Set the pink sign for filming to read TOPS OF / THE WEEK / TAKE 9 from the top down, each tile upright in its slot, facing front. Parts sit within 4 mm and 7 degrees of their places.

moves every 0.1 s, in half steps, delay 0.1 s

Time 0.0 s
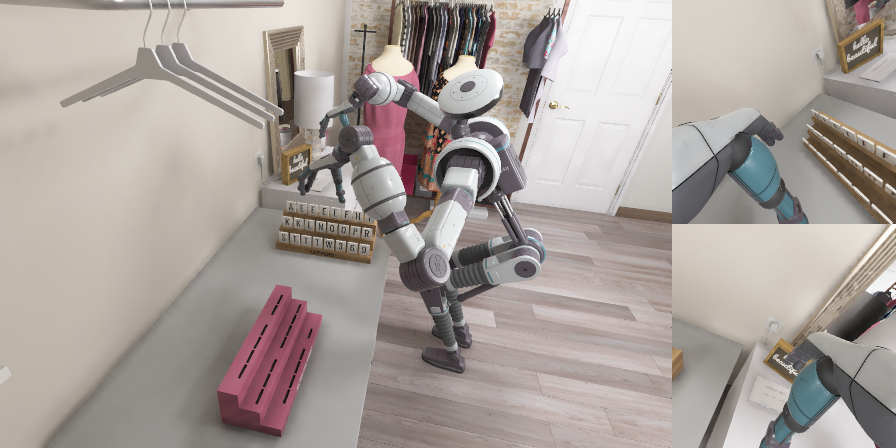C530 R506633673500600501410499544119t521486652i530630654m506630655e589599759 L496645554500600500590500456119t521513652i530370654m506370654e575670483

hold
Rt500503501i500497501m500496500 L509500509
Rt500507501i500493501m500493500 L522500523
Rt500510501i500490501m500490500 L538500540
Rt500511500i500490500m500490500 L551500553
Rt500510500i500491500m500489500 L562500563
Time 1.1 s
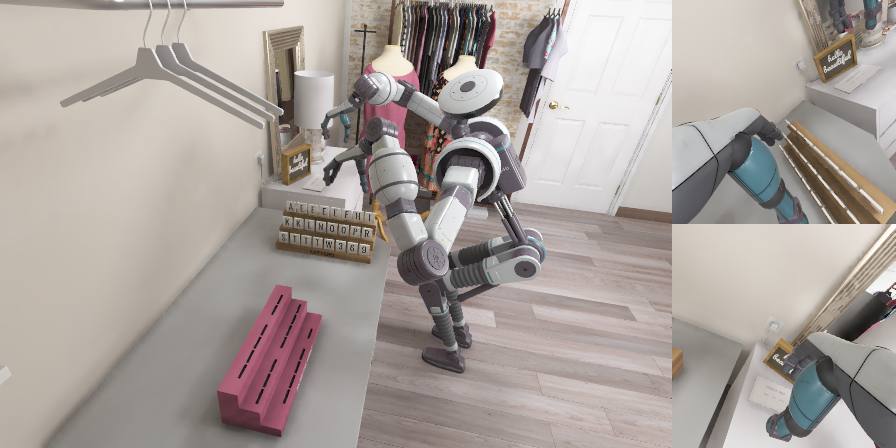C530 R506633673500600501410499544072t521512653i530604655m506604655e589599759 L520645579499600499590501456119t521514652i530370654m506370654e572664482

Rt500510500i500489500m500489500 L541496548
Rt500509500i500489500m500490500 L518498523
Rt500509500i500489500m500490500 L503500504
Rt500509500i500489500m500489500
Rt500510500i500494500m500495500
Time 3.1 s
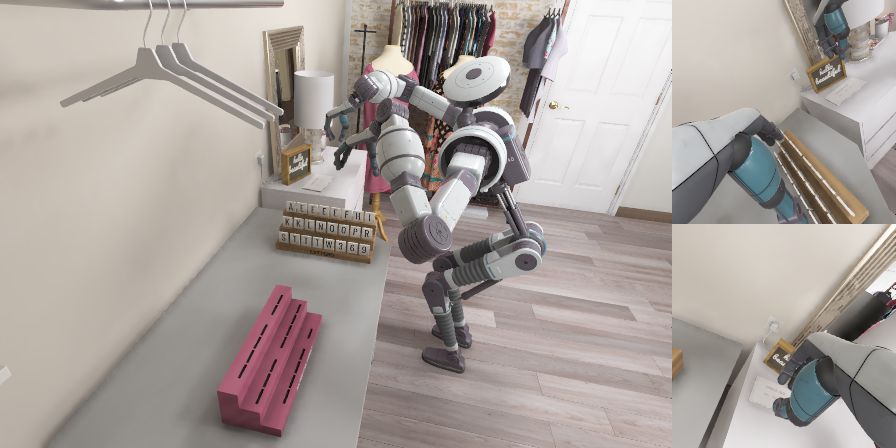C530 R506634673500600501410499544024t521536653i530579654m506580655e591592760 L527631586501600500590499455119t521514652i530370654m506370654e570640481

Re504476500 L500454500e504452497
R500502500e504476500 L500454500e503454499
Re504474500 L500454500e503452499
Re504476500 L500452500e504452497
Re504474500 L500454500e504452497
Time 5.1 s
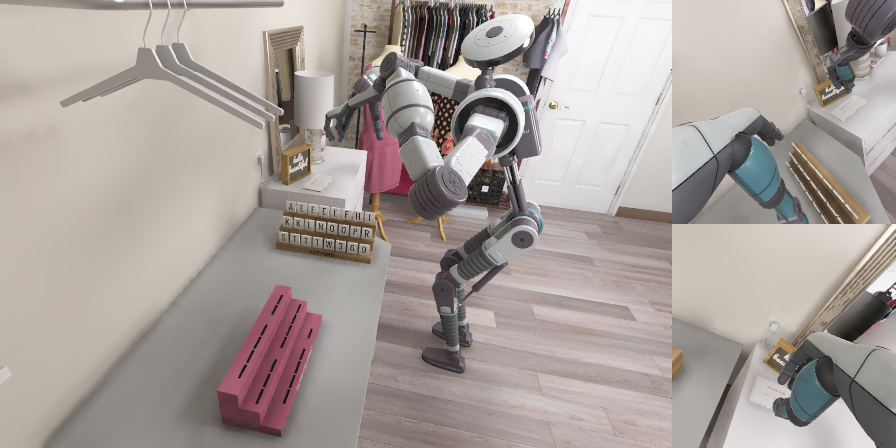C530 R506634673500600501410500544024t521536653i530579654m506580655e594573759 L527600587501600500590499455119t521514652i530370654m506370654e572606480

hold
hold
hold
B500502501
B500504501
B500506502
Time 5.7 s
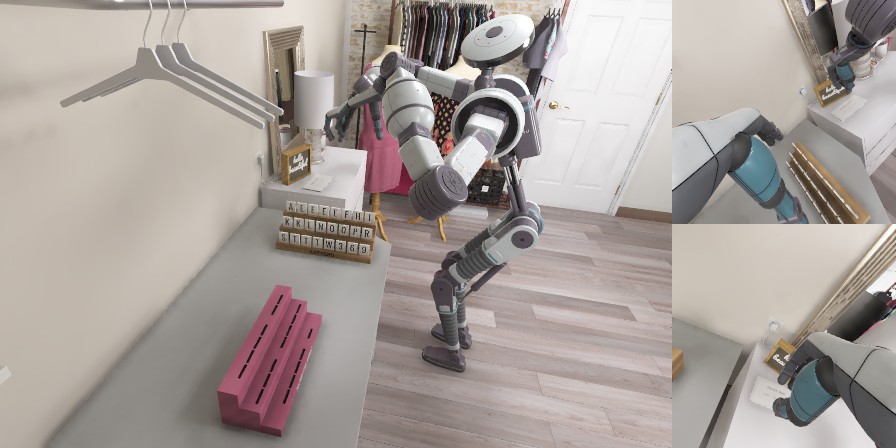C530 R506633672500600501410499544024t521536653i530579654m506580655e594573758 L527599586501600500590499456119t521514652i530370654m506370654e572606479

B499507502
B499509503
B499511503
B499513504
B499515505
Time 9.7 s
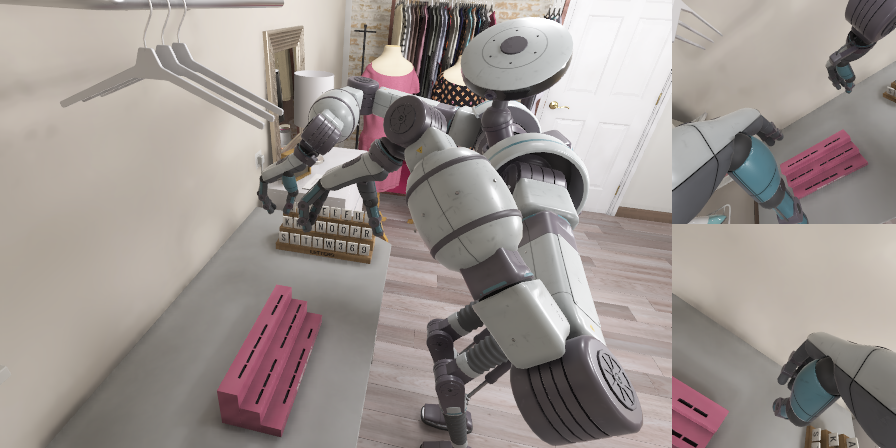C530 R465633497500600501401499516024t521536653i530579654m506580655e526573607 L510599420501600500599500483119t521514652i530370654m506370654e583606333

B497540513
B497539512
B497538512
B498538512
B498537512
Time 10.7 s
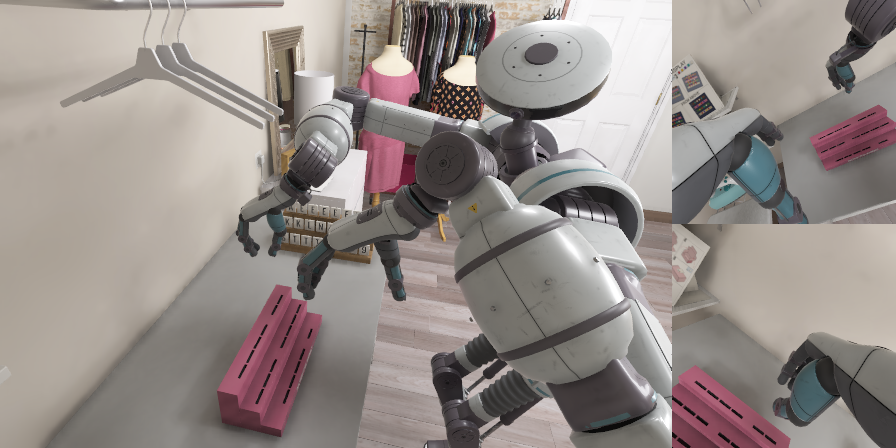C530 R463633444499600501400499508024t521536653i530579654m506580655e514573558 L514599371501600500600500491119t521514652i530370654m506370654e595606290

R499500502 B498529509
B498528509
B499526508
B499525508
B498523507
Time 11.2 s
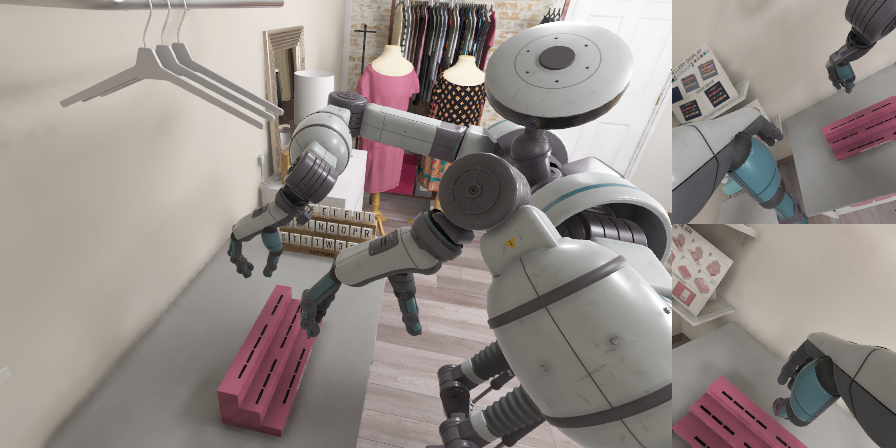C530 R464633424499600501400499505024t521536653i530579654m506580655e511573539 L517599353500600500600500495119t521514652i530370654m506370654e600606274

B498522507
B499520507
B499518506
B499516505
B499515504
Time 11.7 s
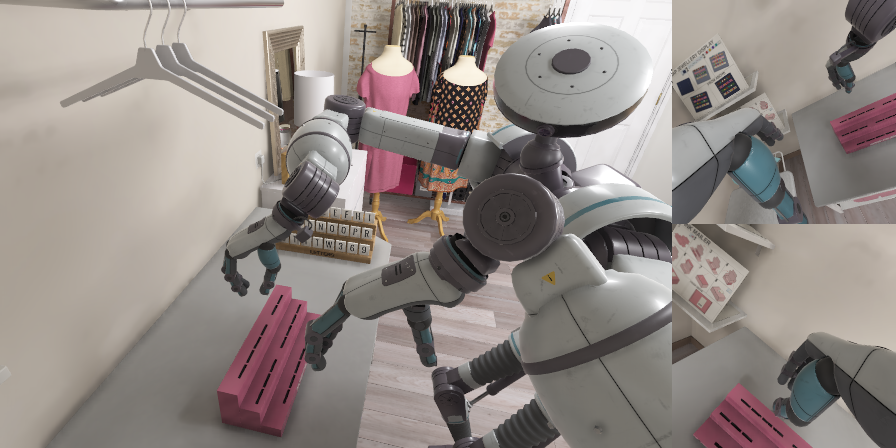C530 R464633408499600501400499502024t521536653i530579654m506580655e509573523 L519599338500600500600500497119t521514652i530370654m506370654e605606261

B499513504
B499511504
B500509503
B500507502
B500505502
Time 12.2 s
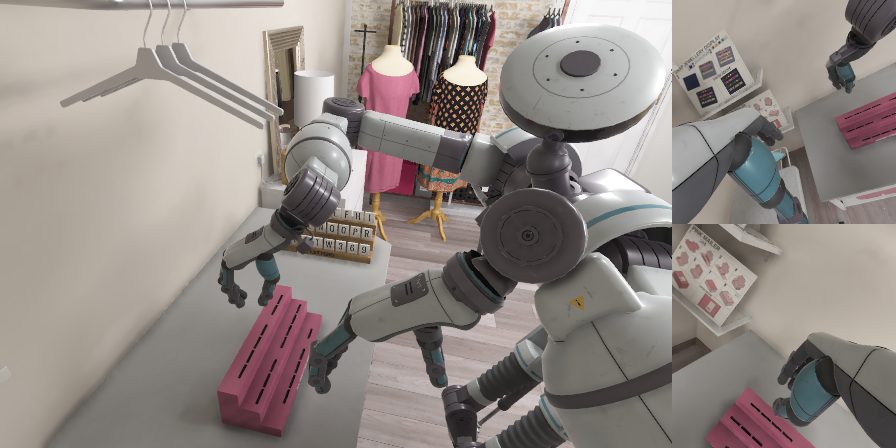C530 R465633401499600501400499501024t521536653i530579654m506580655e508573517 L521599332500600500600500498119t521514652i530370654m506370654e607606255

B500503501
hold
hold
hold
R502500521503502499500
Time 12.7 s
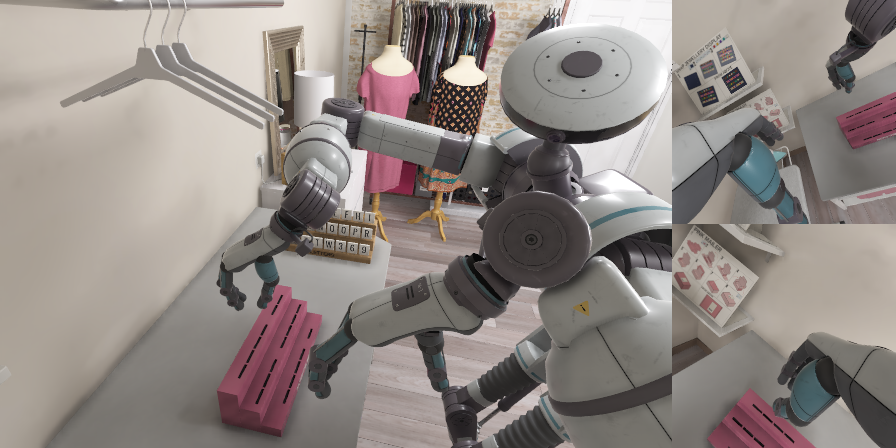C530 R465633400499600501400499501024t521536653i530579654m506580655e507573515 L521599331500600500600500498119t521514652i530370654m506370654e608606254

R507498544507504499500
R510498573510506498500e518488543
R511498591513508497500e524486558
R514500613515508497500e533484571
R517502628519510494500e539482577
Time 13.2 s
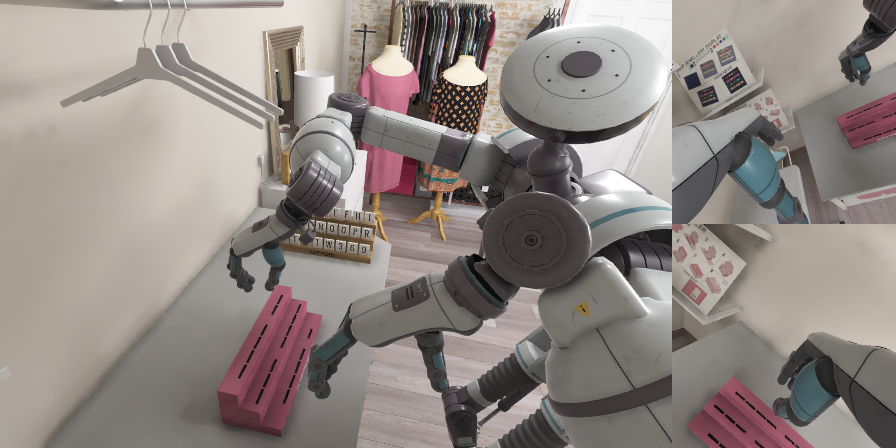C530 R467633416501600508400500505024t521536653i530579654m506580655e511571524 L521599331500600500600500498119t521514652i530370654m506370654e608606254

R517500637519512494500e546480580
R518502640522512493500e548490581
R520502641522512493500e553490581
R520504641522512493500e554496578
R517500642522512493500e561490579
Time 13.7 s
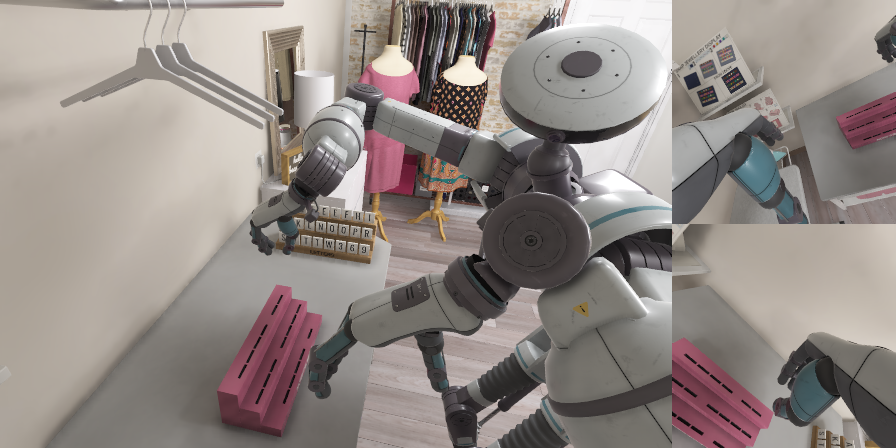C530 R472633452507597524401503516024t521536653i530579654m506580655e523568545 L521599331500600500600500498119t521514652i530370654m506370654e608606254

R517500642520512492500e564494576
R516502643520512492500e566498572
R519502642521512490500e567500571
R519502642521512490500e568504564
R514500642520512492500e572508562
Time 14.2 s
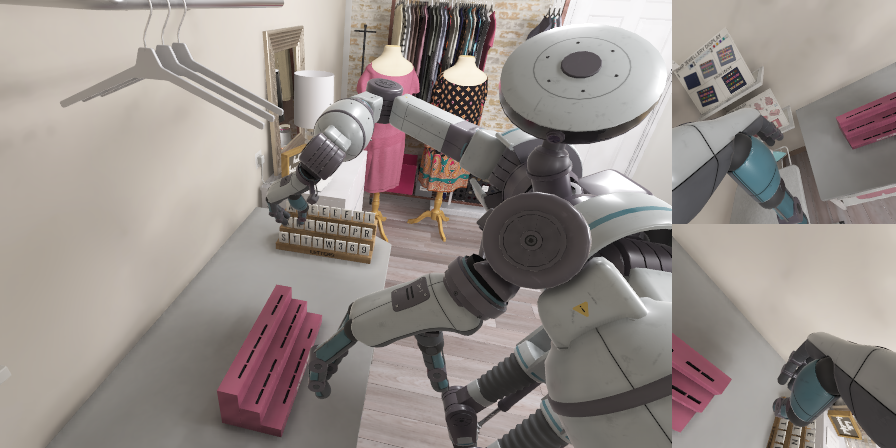C530 R477633489516591539404506527024t521536653i530579654m506580655e540568564 L521599331500600500600500498119t521514652i530370654m506370654e608606254

R516506643521512490500e570510556
R516506643521512490500e568514551
R516504643520512492500e570514547
R517512642518512491500e571516546
R517516642519510490500e566518538
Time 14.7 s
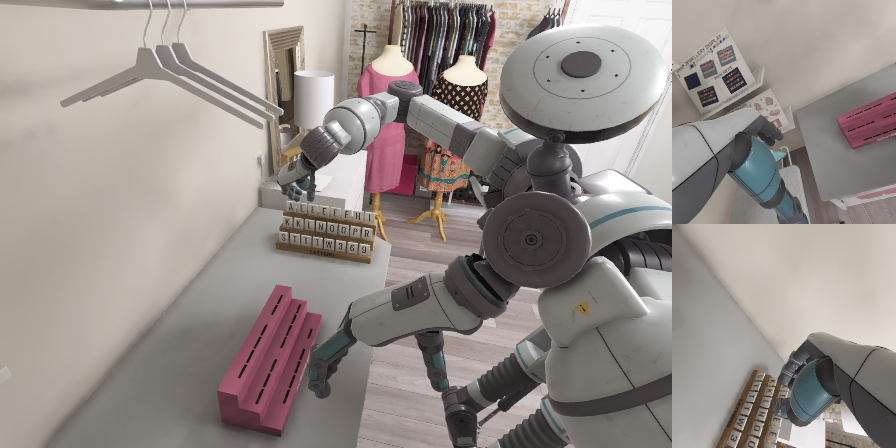C530 R482634530529581551408508539024t521536653i530579654m506580655e563571582 L521599331500600500600500498119t521514652i530370654m506370654e608606254

R515522641519510490500e561520534
R516530639519510490500e557524529
R515538632518510491500e550524526
R512550612515508492500e538526517
R509556588513506493500e525520513
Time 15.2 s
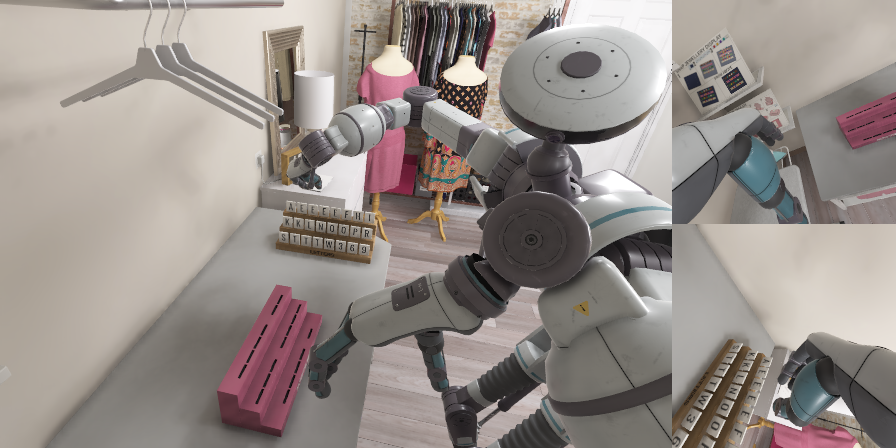C530 R487641562540571558413510548024t521536653i530579654m506580655e575576588 L521599331500600500600500498119t521514652i530370654m506370654e608606254

R505558556509504496500
R501554528
R500534509
hold
hold
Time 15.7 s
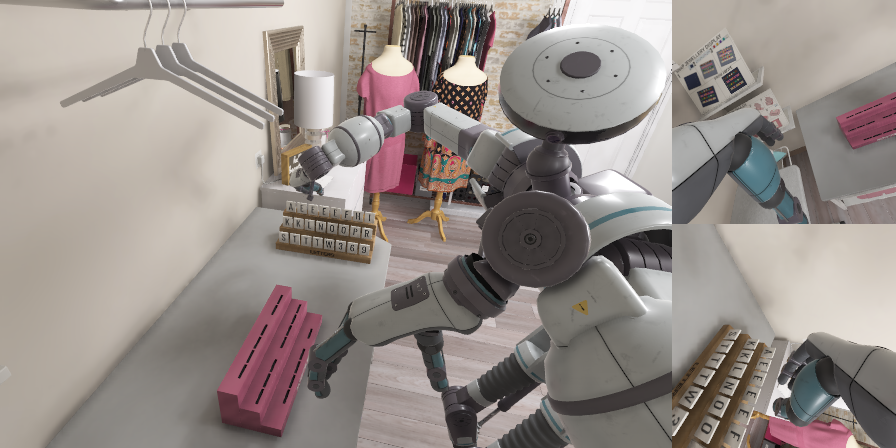C530 R488653572543567561414510550024t521536653i530579654m506580655e578580590 L521599331500600500600500498119t521514652i530370654m506370654e608606254

hold
R500498500496490503500
R502496501492480503500
R508496502487468504500
R511496501481458506500
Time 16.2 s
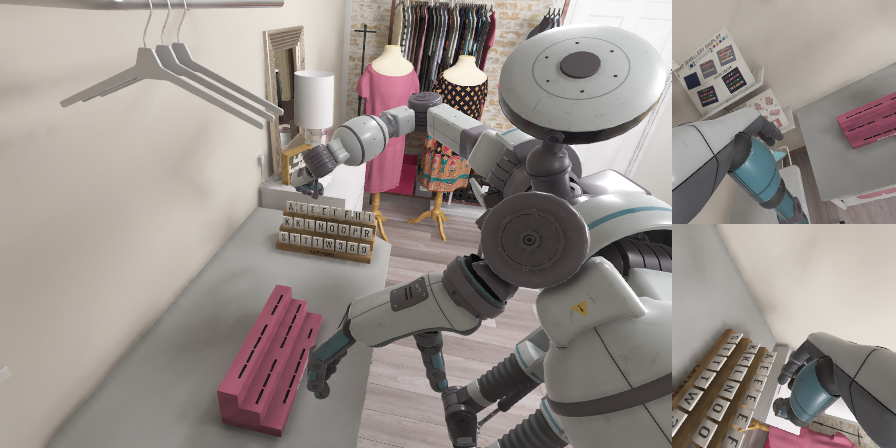C530 R488652572537569562410510542024t521536653i530579654m506580655e582581591 L520599331501600500600499498119t521514652i530370654m506370654e608606254

R512496504474446507500
R512496504470438505500
R512496506468432501500
R512496506466428496500
R509496509468430492500
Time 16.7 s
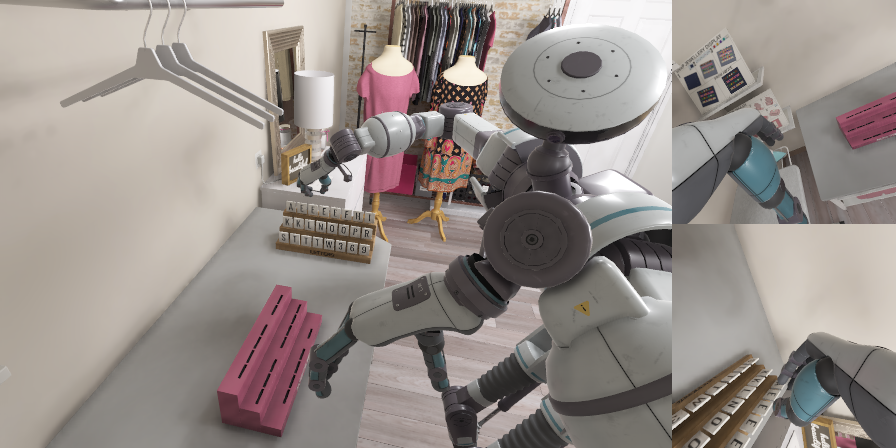C530 R489652572502585552403514482024t521536653i530579654m506580655e617590598 L521599331500600500600500498119t521514652i530370654m506370654e608606254

R507496508469434491500
R503500506471436487500
R501502507472434484500
R499512506474432480500
R500528504476430476500
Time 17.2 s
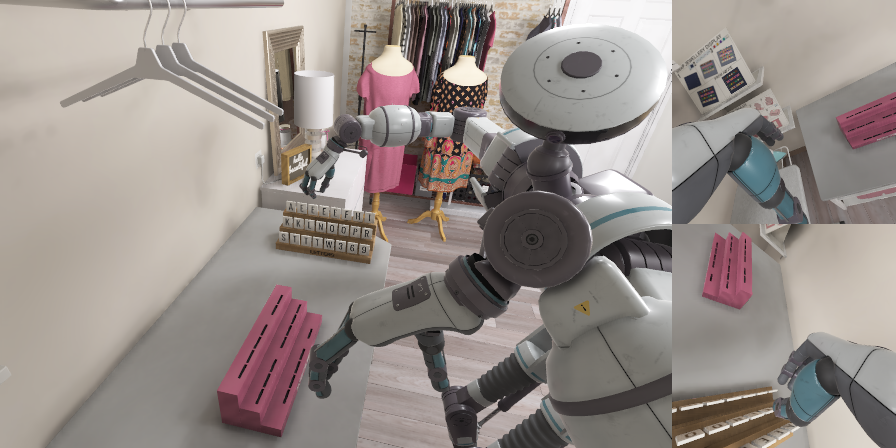C530 R490653573491595530427514433024t521536653i530579654m506580655e623592598 L521599331500600500600500498119t521514652i530370654m506370654e608606254

R498560504480430474500
R496596503485436472500e393476494
R495618502490450477500e397480490
R497622501495468484500e414490487
R501614503497484492500e440502489
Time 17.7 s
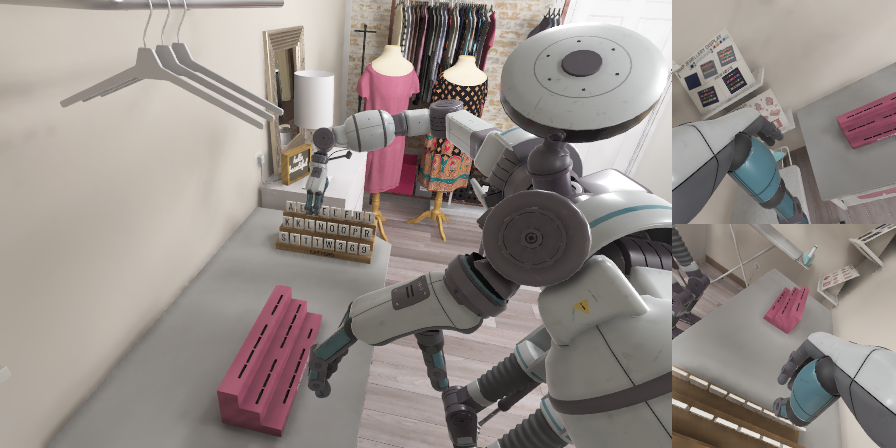C530 R491677573501599514477513404024t521536653i530579654m506580655e599587596 L520600331501600500600499498119t521514652i530370654m506370654e608606254

R503594504
R502574505
R502554505
R500534504502500501500
R499516502
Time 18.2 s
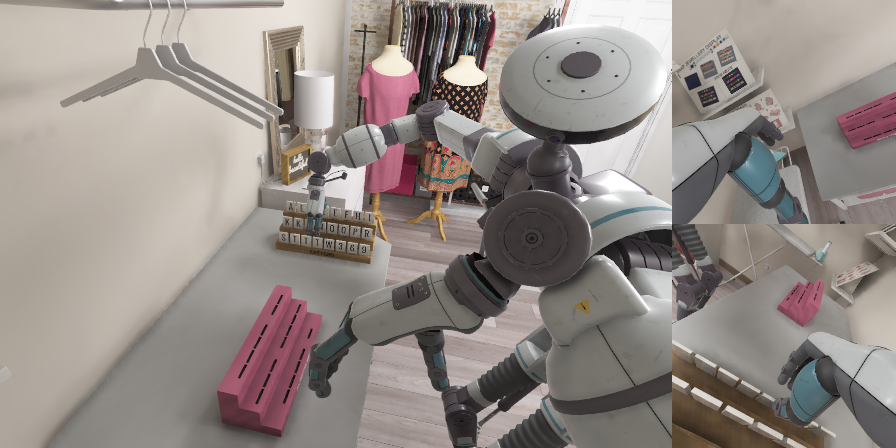C530 R491695574502599513480513403024t521536653i530579654m506580655e592589594 L521599331500600500600500498119t521514652i530370654m506370654e608606254

hold
hold
hold
R505516503499500497500t500503500i500498500m500496500
R508532506t500505500i500496500m500495500
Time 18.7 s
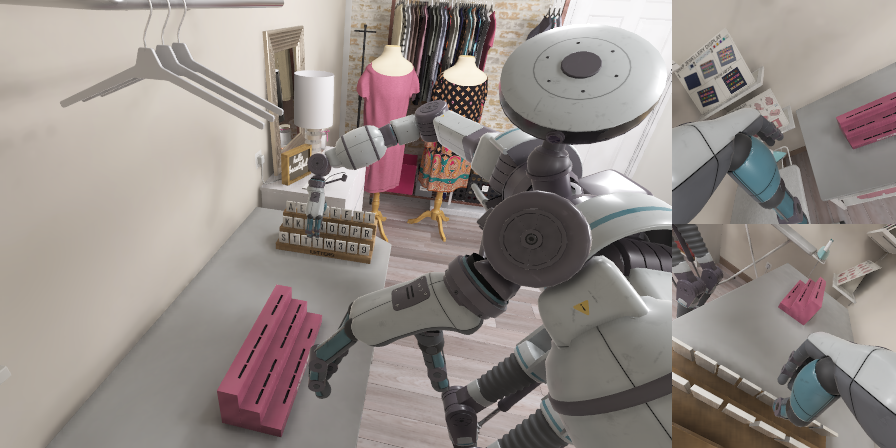C530 R491697574502599514480514403023t521536653i530579654m506579655e591590594 L521599331500600500600500498119t521514652i530370654m506370654e608606254

R507540508m500494499
R501532507t500504500i500496500m500494499
R501524503t500504500i500496500m500495500
R500514500i500496500m500496500
R502506501t500504500i500496500m500496500
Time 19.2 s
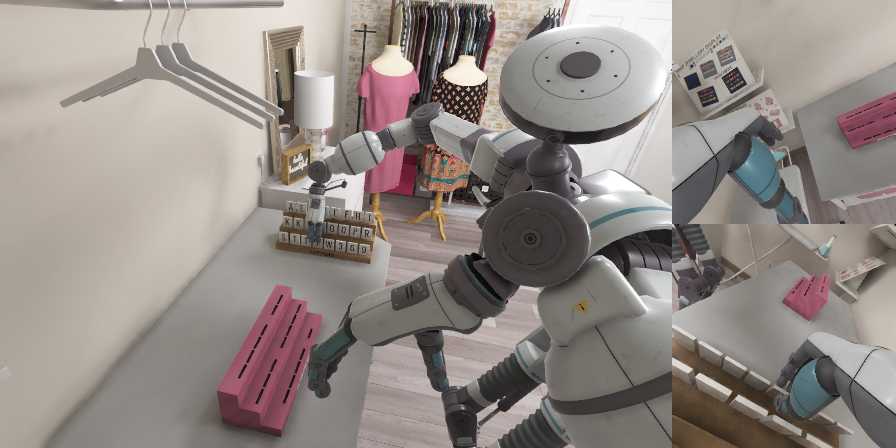C530 R492704575503599513480514403009t521542653i530573654m506571654e589591594 L521599331500600500600500498119t521514652i530370654m506370654e608606254

Rt500504500i500496500m500495500
Rt500504500i500496500m500499500
Rt500499500i500495500m500501500
Rt500501500i500499500m500499500
R500502500t500507498i500498499m500496499
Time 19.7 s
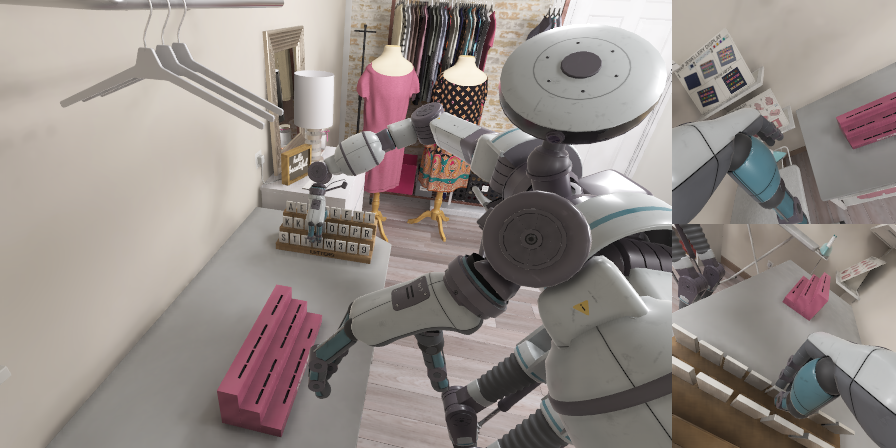C530 R492704575502599513480514403005t521543654i530568655m506569655e589591594 L521599331500600500600500498119t521514652i530370654m506370654e608606254

Rt501513496i500495497m500495498
Rt502516495i500492497m500494498
Rm500494497
hold
R500496500
R500492500i499492497
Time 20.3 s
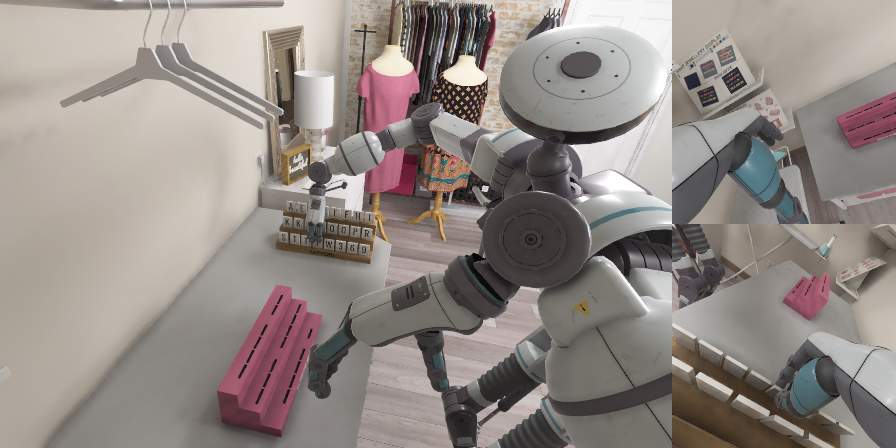C530 R492705575502599513480513403002t522546653i530568654m505568655e589592593 L521599331500600500600500498119t521514652i530370654m506370654e608606254

R500486500
R500480500
R499472497
R499462497
R499448493501500498500
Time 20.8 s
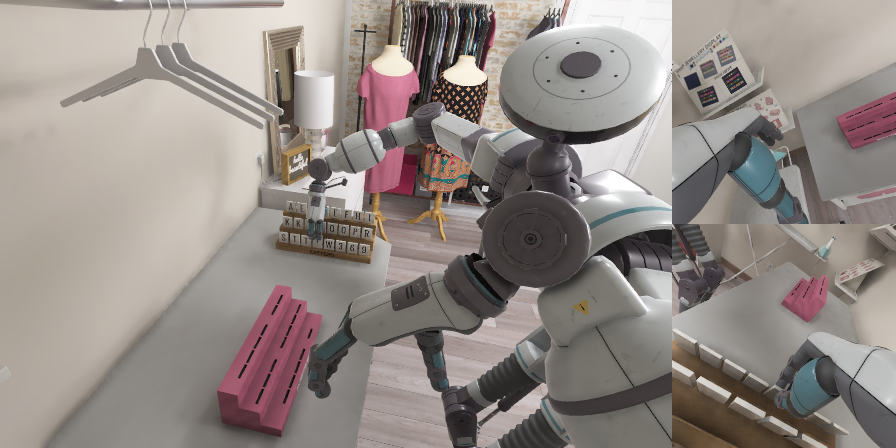C530 R492700575502599513480513403001t522546653i529568654m505568654e590591594 L521599331500600500600500498119t521514652i530370654m506370654e608606254

R497434487501498498500
R494422468502492501500
R490412445502486501500e504476502
R485416416504478502500
R479426392504472502500
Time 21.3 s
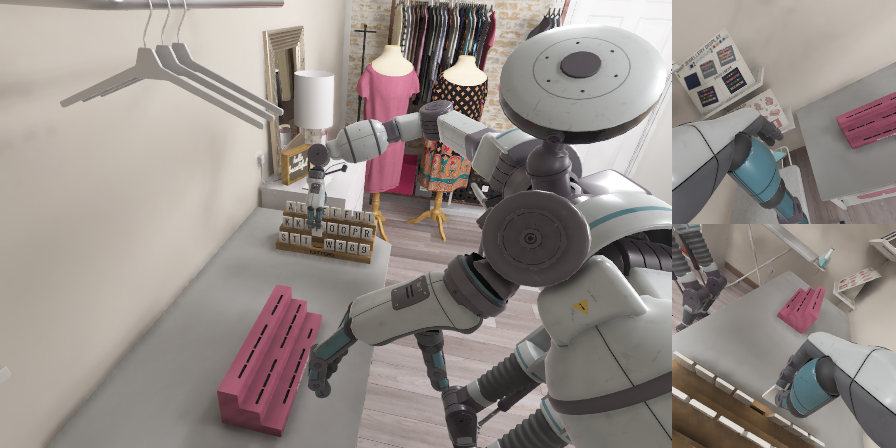C530 R491683569501599515485515402001t522547653i529568654m505568654e595588595 L521599331501600500600499498119t521514652i530370654m506370654e608606254

R478446376504468500500
R475460370505466503500t501513496
R477472366505464503500e427474476
R476478364504464505500e417470469
R476484364504464505500e411476463
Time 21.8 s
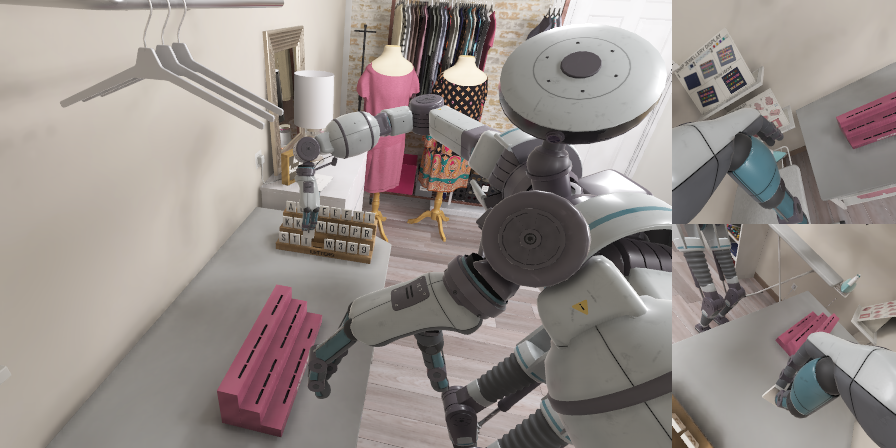C530 R485669538494598519512520403001t521547653i529568654m505568654e582582591 L521599331501600500600499498119t521514652i530370654m506370654e608606254

R478494365503466504500e409480458
R476498364502466505500e408484452
R474494363501464507500e407482445
R478502365502464505500e402486436
R476496364501464507500e405486431
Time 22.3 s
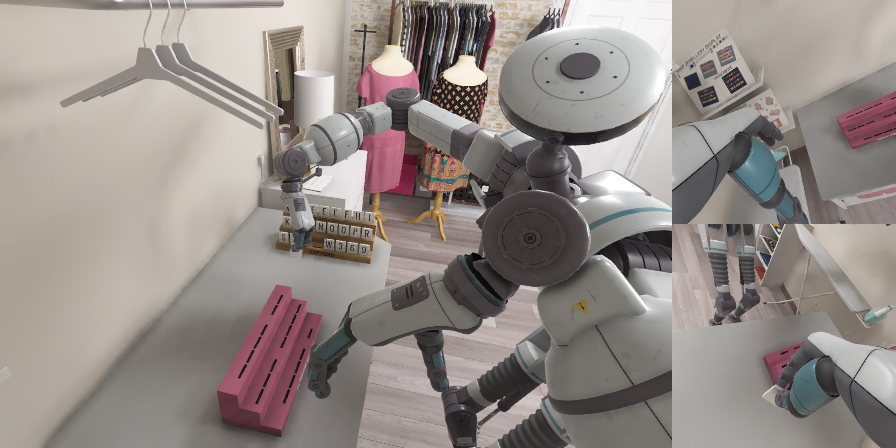C530 R479667503484597519541524412001t521547653i529568654m505568654e558577579 L521599331501600500600499498119t521514652i530370654m506370654e608606254

R478504365501464507500e406490425
R478502365501464507500e411492420
R475498366501464507500e411494411
R477500366501464507500e415500407
R477502366498464508500e422500403
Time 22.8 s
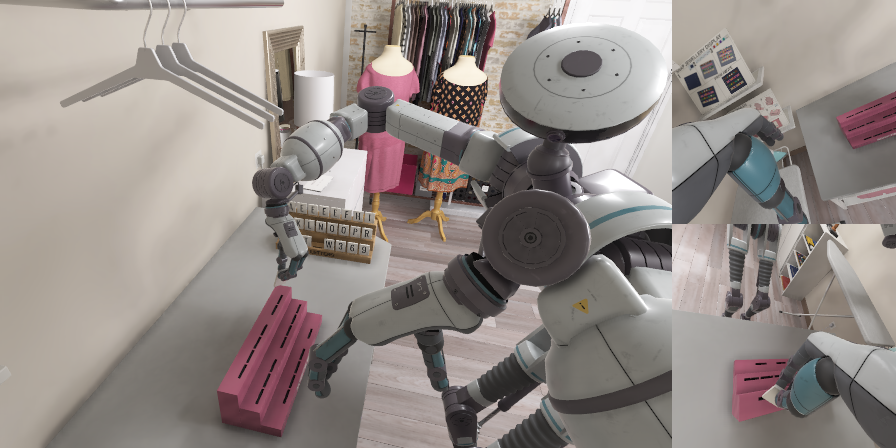C530 R472667468473595514565529430001t521547653i529568654m505568654e533574559 L521599331501600500600499498119t521514652i530370654m506370654e608605254

R475502366498464508500e428500400
R477504366498464508500e430508392
R477506366498464508500e437510391
R476506373498466508500e444512390
R476508380498468508500e453514395
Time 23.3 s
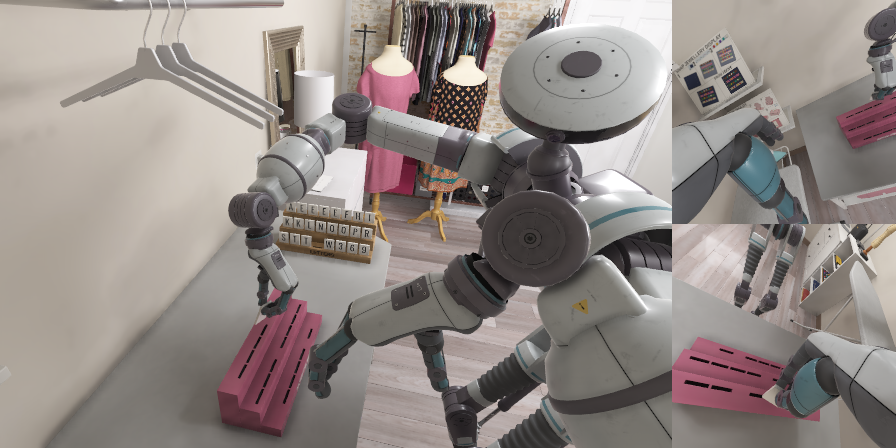C530 R465668433464593503582533454001t521547653i529568654m505568654e514575532 L521599331501600500600499498119t521514652i530370654m506370654e608605254

R480512395496472507500e463518407
R485516411497476505500e471522420
R490522441498484504500e482518443
R495530470498492504500
R497528492t500512496i500491497
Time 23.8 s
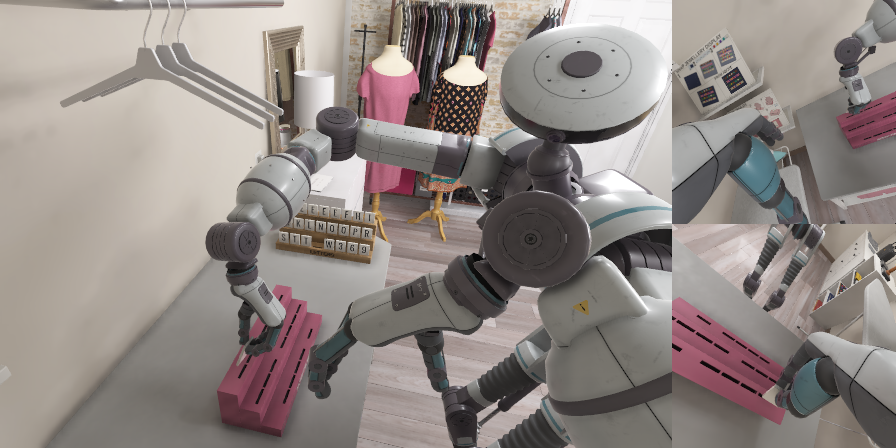C530 R461672407461592493590536474001t521547653i529568654m505568654e505579509 L521599331501600500600499498119t521514652i530370654m506370654e608606254

hold
R499502502
hold
hold
R502502501502500501500
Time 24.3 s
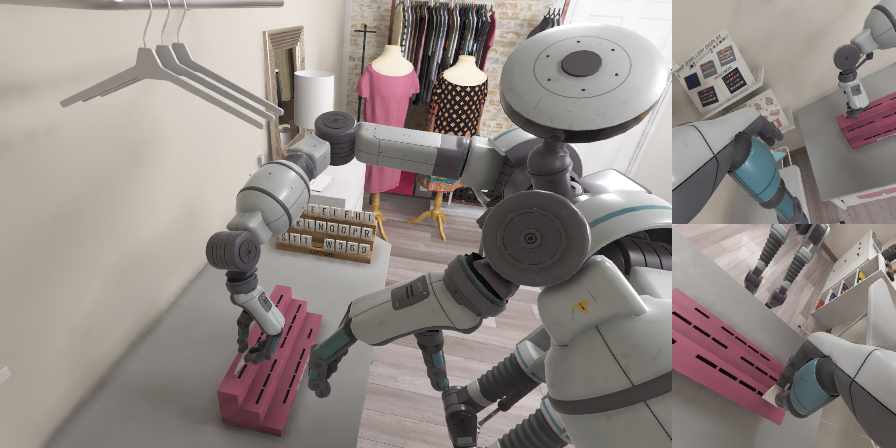C530 R460675406460591492589537474001t521547653i530568655m505568654e505582508 L521599331500600500600500498119t521514652i530370654m506370654e608606254

R504504505504498502500
R506506505504496505500
R506508505
R504508502
R502508501502500501500
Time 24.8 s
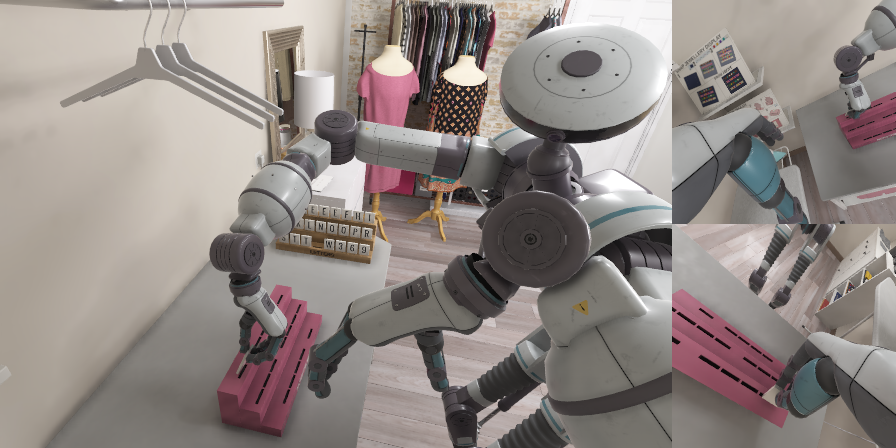C530 R461676407458591493589539477001t521547653i530568655m505568654e505581508 L521599331500600500600500498119t521514652i530370654m506370654e608606254

R500506500
R500508500
R500508500
R500508500
R500506500
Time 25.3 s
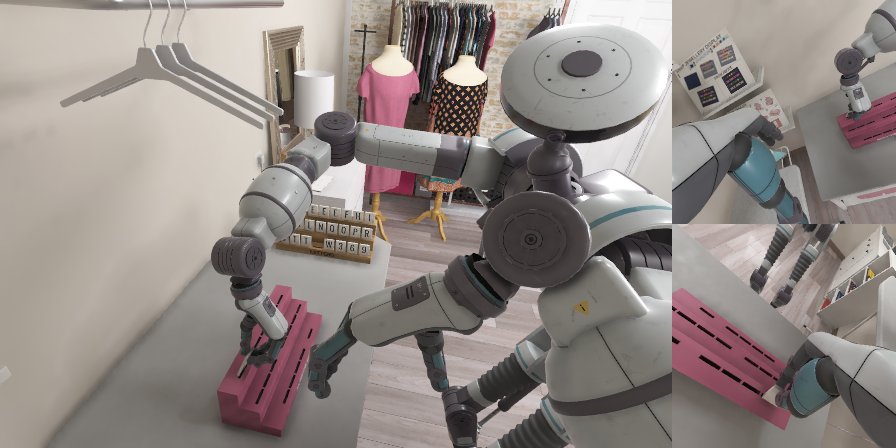C530 R461678407458590494589540477001t521547653i530568655m505568654e504582507 L521599331501600500600500498119t521514652i530370654m506370654e608606254

R500508500
R500500500
hold
hold
hold
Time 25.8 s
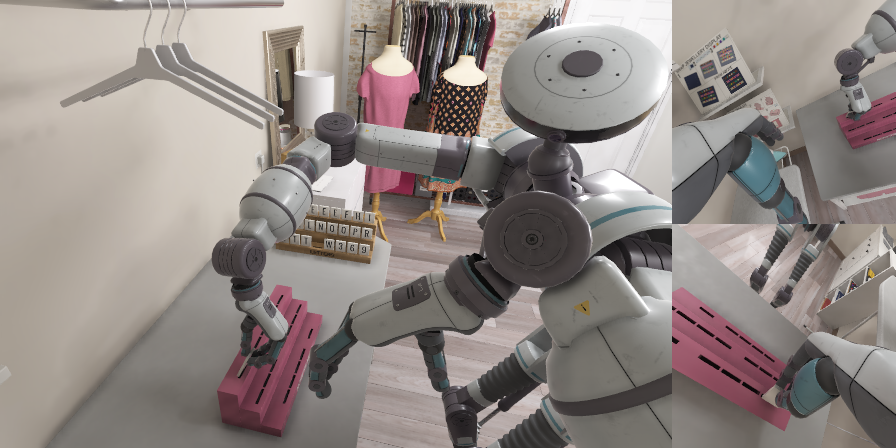C530 R461679407458590494589540477001t521547653i530568655m505568655e504582507 L521599331500600500600500498119t521514652i530370654m506370654e608606254

hold
hold
R496498503497498489500
R495496506494496477500
R491498509493496474500
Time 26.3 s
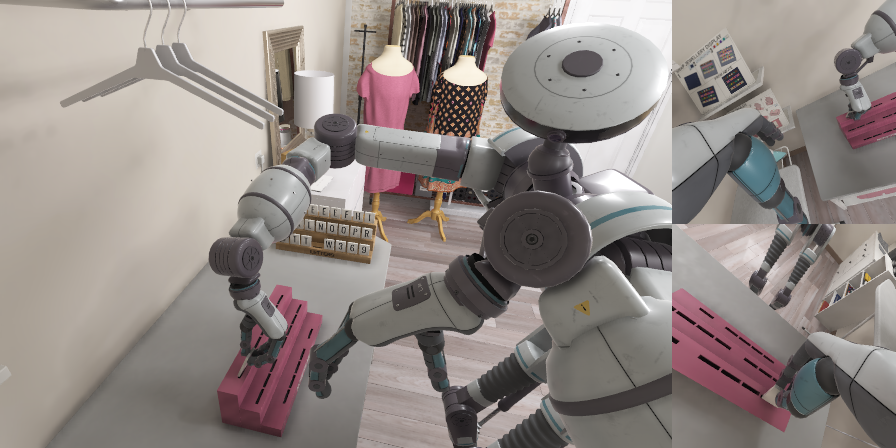C530 R461678407462592492591535477001t521547653i530568655m505568655e504583507 L521599331500600500600500498119t521514652i530370654m506370654e608606254

R489500508495496475500
R484502505499496475500e492526467
R478504500503496472500e489524447
R477508493511496474500
R480516487519498481500
